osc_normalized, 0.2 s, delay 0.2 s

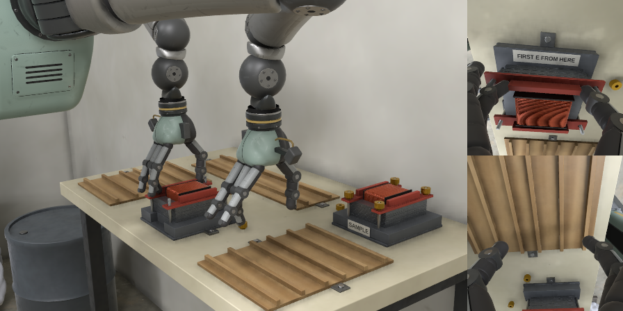R 362 -286 101, 1 1 -100, -100 -1 -1, 92, tips 0 -56 145, 23 103 129, 0 54 147, -23 100 131. L 357 25 74, 0 -6 -100, 100 2 0, 84, tips 0 52 145, 23 -78 145, 0 -50 147, -23 -77 145. Base. Camera -221 -1081 470, 53 81 -27, 83 -55 -3

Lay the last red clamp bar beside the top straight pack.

[0.037, 0.015, 0.010, 0.000, 0.000, 0.000, -0.03, 0.000, 0.010, 0.000, 0.000, 0.000, 0.000, 0.000, -0.042, 0.000, 0.000, 0.000, 0.000, -0.003, 0.003, 0.025, 0.001, 0.002, 0.006, -0.40, 0.000, 0.013, 0.002, 0.000, 0.000, 0.000, 0.000, -0.016, -0.002, 0.000, 0.000, 0.000, 0.000, 0.000, 0.000]
